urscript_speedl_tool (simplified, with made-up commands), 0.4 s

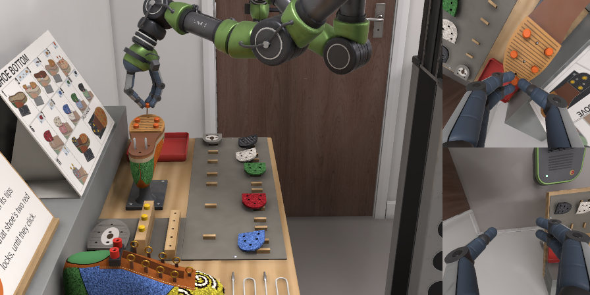R 112 466 1798, 0 100 0, -3 0 -100, 65, tips 0 -41 146, 12 40 146, -12 40 146. L -202 512 1426, 4 100 2, -87 5 -49, 4, tips 0 11 145, 12 -11 147, -12 -9 146. Base. Camera 710, -1 41 91, 100 1 0

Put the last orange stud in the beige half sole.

right: speedl(in_tool([0.000, 0.001, 0.000, 0.00, 0.00, 0.00]), a=5)
right: rq_move(125)
right: set_thumb([0.000, 0.000, 0.000])
right: set_index([0.000, 0.000, 0.000])
right: set_middle([0.000, 0.000, 0.000])
left: speedl(in_tool([-0.003, 0.001, 0.005, 0.09, -0.02, 0.00]), a=5)
left: rq_move(255)
left: set_thumb([0.000, 0.000, 0.000])
left: set_index([0.000, 0.000, 0.000])
left: set_middle([0.000, 0.000, 0.000])
set_base([0.000, 0.000, 0.000])
